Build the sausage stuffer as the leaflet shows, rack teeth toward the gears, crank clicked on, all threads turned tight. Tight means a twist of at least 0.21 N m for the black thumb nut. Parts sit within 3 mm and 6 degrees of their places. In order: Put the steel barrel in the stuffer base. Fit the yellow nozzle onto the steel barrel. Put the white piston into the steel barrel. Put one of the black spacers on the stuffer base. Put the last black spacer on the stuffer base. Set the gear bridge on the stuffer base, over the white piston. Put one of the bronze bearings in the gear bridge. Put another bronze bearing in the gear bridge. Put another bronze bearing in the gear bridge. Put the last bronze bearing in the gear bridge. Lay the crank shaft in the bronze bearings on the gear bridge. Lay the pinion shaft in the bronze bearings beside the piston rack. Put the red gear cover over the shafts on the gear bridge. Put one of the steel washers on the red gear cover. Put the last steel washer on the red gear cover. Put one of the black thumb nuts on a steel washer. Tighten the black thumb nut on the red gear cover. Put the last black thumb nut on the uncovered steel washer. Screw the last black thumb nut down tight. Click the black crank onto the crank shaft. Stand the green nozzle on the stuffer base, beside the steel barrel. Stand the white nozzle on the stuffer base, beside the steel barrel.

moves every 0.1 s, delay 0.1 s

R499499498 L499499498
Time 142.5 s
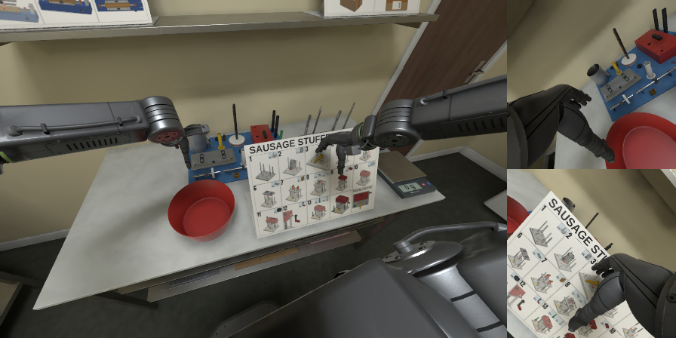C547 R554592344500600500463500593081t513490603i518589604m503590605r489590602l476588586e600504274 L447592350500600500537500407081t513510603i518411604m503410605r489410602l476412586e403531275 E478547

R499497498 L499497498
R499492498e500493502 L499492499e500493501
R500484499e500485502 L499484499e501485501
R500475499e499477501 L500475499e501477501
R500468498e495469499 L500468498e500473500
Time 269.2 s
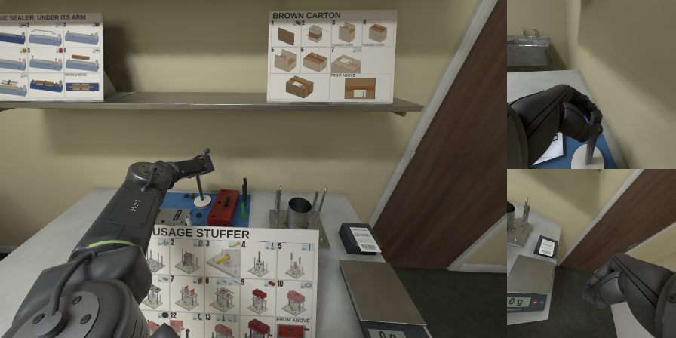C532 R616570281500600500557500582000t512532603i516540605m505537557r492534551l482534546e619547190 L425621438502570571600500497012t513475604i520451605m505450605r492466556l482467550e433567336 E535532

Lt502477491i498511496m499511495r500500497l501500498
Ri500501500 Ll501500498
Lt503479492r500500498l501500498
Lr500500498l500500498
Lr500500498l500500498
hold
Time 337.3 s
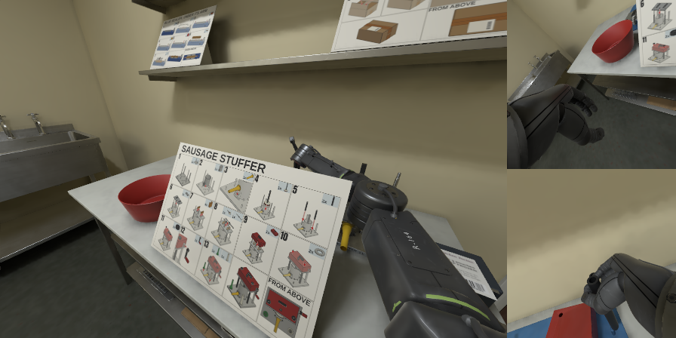C525 R547577447460553575588500547000t517534592i516542592m505537553r492534552l482533547e566560330 L388574295500600500546500411028t512481604i520441605m505440605r492466556l482467550e375542202 E472524

R487450474500496501500
R485443471500495500500i501495495m500500505
R484440470500495500500i501495496l500500499
R484439470500495500500r500500499
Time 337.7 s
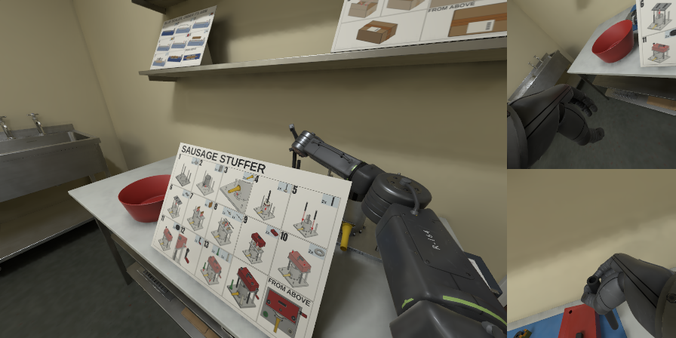C525 R543562439457553573586501550000t518534592i516541592m505537554r492534553l482533548e572555328 L387574295500600500546500411028t512481604i520441605m505440605r492466556l482467550e375542202 E472524

R483438469500495501500e506477494
R483439469500495501500e504476493
R483439468500495501500
R481442465500495500500
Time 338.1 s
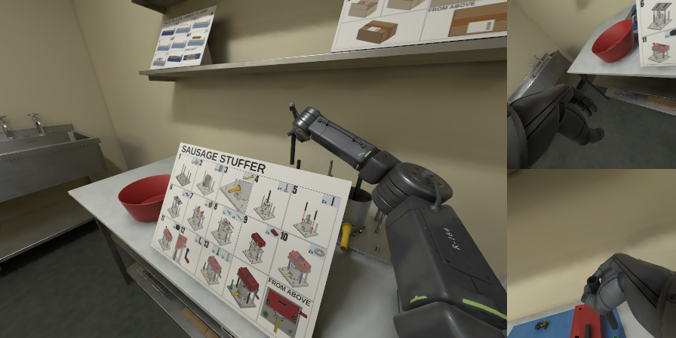C525 R537542430453552571584501555000t518534592i516541592m505537554r492534552l482533547e575548325 L387574295500600500546500411028t512481604i520441605m505440605r492466556l482467550e375542202 E472524

R479446461500494500500
R476453456500493500500
R473459452500492501500e506482491
R471464448500492501500e508478488
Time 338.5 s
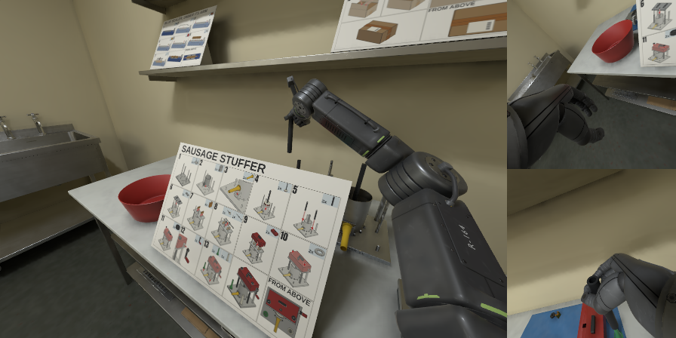C525 R530526417448552568580501560000t518534592i516541592m505537554r492534552l482533547e576542323 L387574295500600500546500411028t512481604i520441605m505440605r492466556l482467550e375542203 E472524

R470469447500492501500e509474485
R473475451500492501500e508474484
R477480458499493501500e506476485
R485487472e503482489
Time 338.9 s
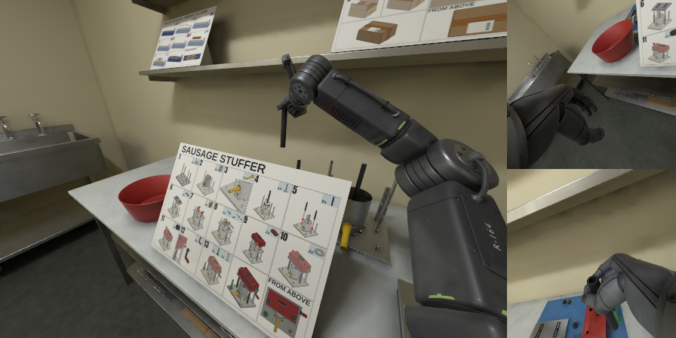C525 R521516401442551563575502567000t518534592i516541592m505537554r492534552l482533547e579534319 L387574295500600500546500411028t512481604i520441605m505440605r492466556l482467550e375542203 E472524

R492493484
hold
hold
hold
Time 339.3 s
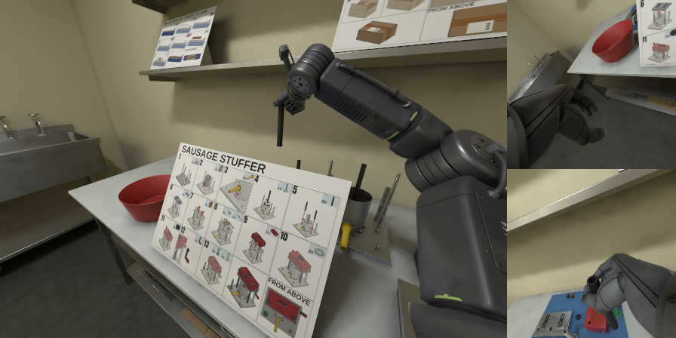C525 R517514396440552561573503569000t518534592i516541592m505537554r492534552l482533547e580530316 L387574296500600500546500411028t512481604i520441605m505440605r492466556l482467550e375542203 E472524

hold
B499499497
B497497488
B494493474
B491489459
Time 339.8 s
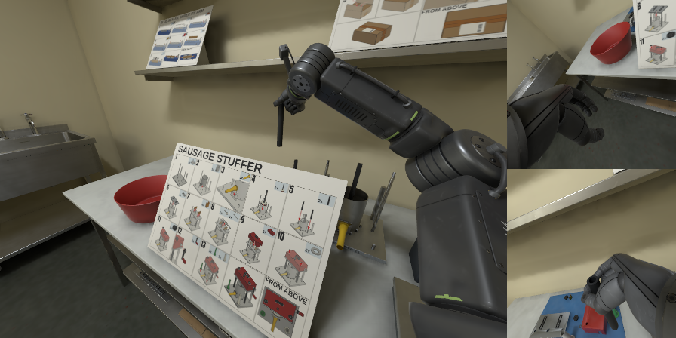C525 R518514396440552561573503569000t518534592i516541592m505537554r492534552l482533547e580530317 L388574295500600501546500411028t512481604i520441605m505440605r492466556l482467550e376542201 E472524

B487486446
B485484436
B483483430
B482482427
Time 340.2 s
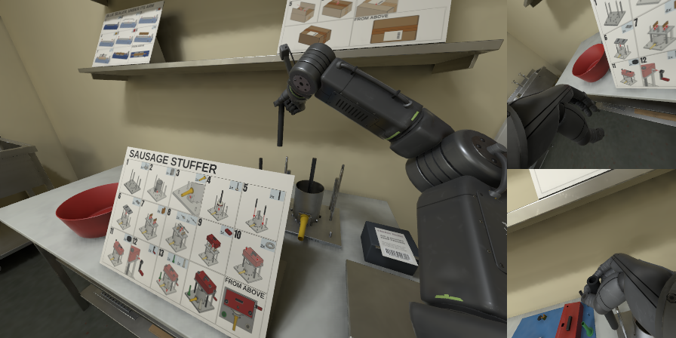C525 R518514396440552561573503569000t518534592i516541592m505537554r492534552l482533547e577530318 L388574295500600500546500411028t512481604i520441605m505440605r492466556l482467550e375542199 E472524

B482482427
B484483431
B486485438
B488487448
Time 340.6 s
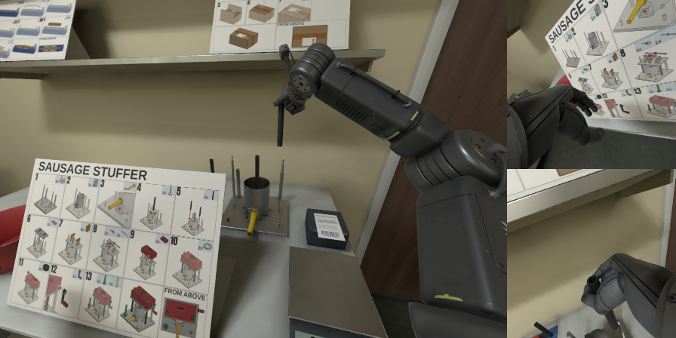C525 R517514396440552561573503569000t518534592i516541592m505537554r492534552l482533547e576530318 L387574295500600500546500411028t512481604i520441605m505440605r492466556l482467550e374542200 E472524

B490490460
B494493474
hold
hold
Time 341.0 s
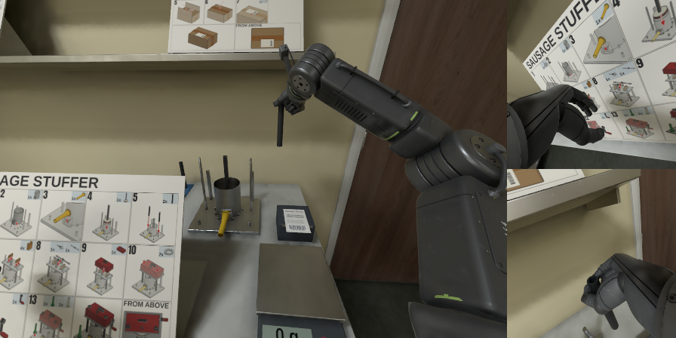C524 R517514396440551561572503569000t518534592i516541592m505537554r492534552l482533547e579530317 L387574296500600500546500411028t512481604i520441605m505440605r492466556l482467550e374542202 E472524

hold
hold
hold
hold
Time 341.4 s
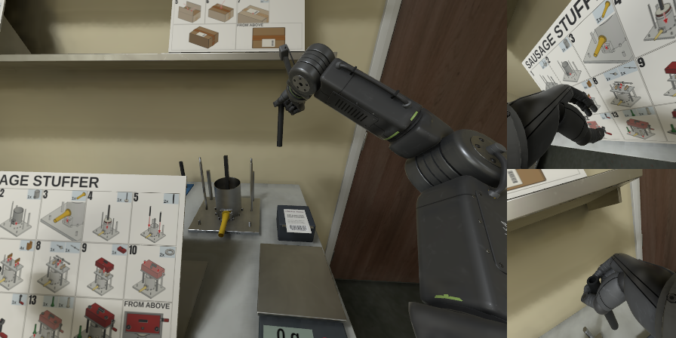C525 R517514396440552561573503569000t518534592i516541592m505537554r492534552l482533547e580530316 L388574295500600500546500411028t512481604i520441605m505440605r492466556l482467550e376542203 E472524

hold
hold
hold
hold
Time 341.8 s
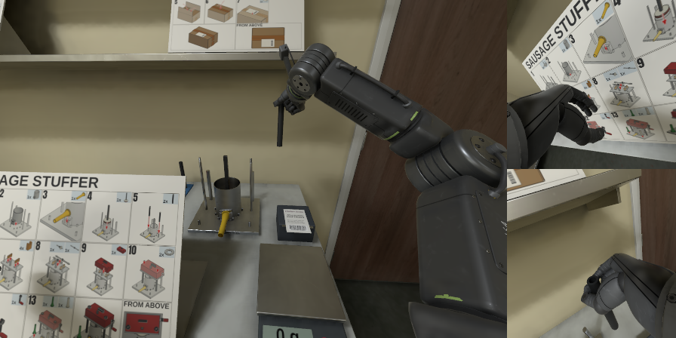C525 R517514396440552561573503569000t518534592i516541592m505537554r492534552l482533547e580530316 L387574296500600500546500411028t512481604i520441605m505440605r492466556l482467550e375542203 E472524

hold
R492503502500497500500e496497501
R482507505500494501500e493495502
R470512509500491501500e488496505
R462516512500488501500e483499509
